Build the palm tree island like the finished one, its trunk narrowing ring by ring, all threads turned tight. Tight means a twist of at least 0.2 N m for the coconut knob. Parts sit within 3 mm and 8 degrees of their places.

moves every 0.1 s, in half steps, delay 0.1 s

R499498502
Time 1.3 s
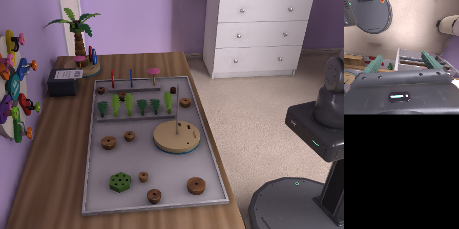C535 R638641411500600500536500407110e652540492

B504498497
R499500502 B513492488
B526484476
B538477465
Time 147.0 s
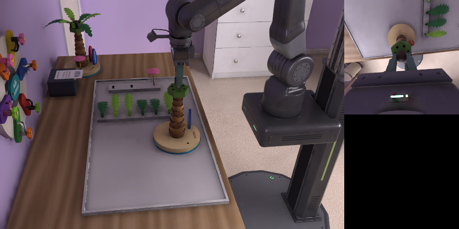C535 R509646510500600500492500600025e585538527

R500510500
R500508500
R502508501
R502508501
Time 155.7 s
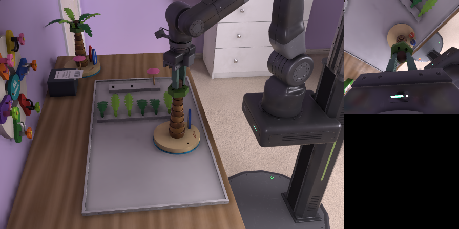C535 R509650510500600500569500572025e583539527

R501500503500614500500
R501498503499614502500
R503498504499614502500
R503500504499614502500
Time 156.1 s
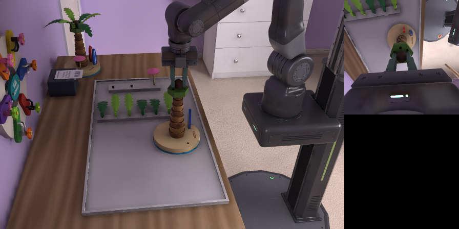C535 R508650510500600500600500497025e583539526

R503500504500614500500
R503500504500616500500
R504500502500616500500
R504500502500614500500
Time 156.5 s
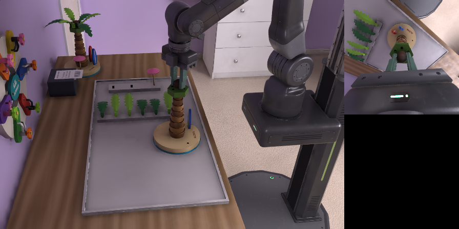C535 R508650510500600500564500424025e583539527

R505500503500614500500
R505500503500614500500
R504500502500614500500
R504500502500614500500
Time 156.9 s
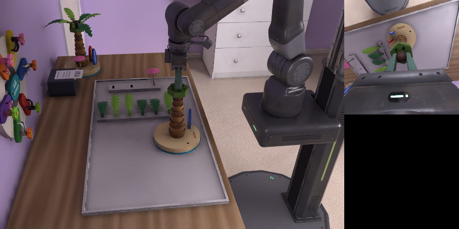C535 R508650510500600500487500401025e583539527

R504500500500614500500
R504498500500616500500
R504498500500616500500
R504500500500614500500
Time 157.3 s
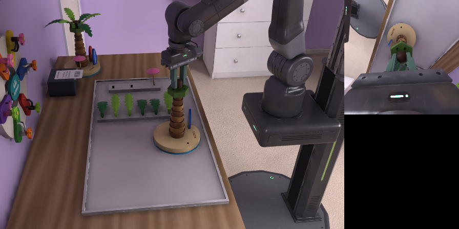C535 R508650510500600500417500444025e583539527

R504500500500614500500
R503500499500614500500
R503500499500614500500
R503500499500610500510
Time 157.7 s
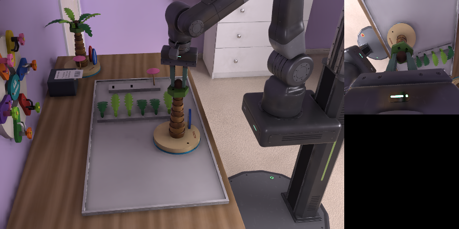C535 R508650510500600500403500524025e583539526

R503498499499584502500
R503498499499552502500
R501498498500524500500
R500498500500508500500
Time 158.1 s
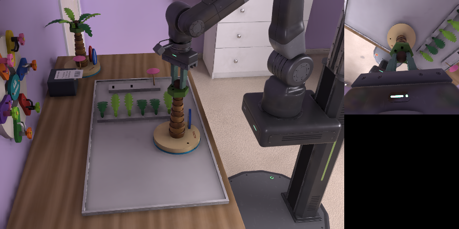C535 R509650510500600500429500570031e583539527

R502500501
hold
hold
hold
R500498500500454500500
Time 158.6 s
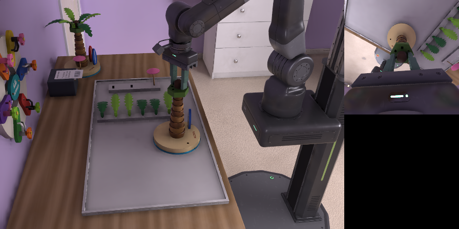C535 R509650510500600500430500571035e583539527

R500498500500406500500
R502500501500386500500
R502500501500386500500
R502498501500386500500
